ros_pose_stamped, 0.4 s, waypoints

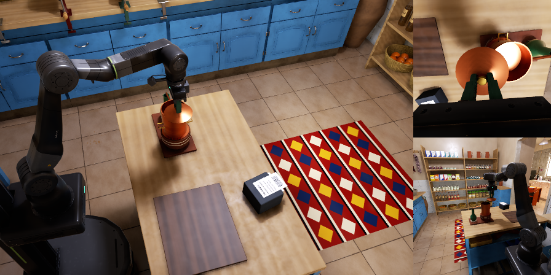R 605 122 288, 0 -1 -100, -9 100 -1, 19. Base. Camera 488 -834 1212, 16 64 -75, 98 -22 2
pose: {position: {x: 0.6048, y: 0.1224, z: 0.2884}, orientation: {x: -0.043, y: 0.999, z: -0.004, w: 0.001}}
gripper: {position: 0.0187}
base: {forward: 0.0000, left: 0.0000, turn_left: 0.000}

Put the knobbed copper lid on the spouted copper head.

pose: {position: {x: 0.5982, y: 0.1939, z: 0.2763}, orientation: {x: -0.043, y: 0.999, z: -0.002, w: 0.001}}
gripper: {position: 0.0003}
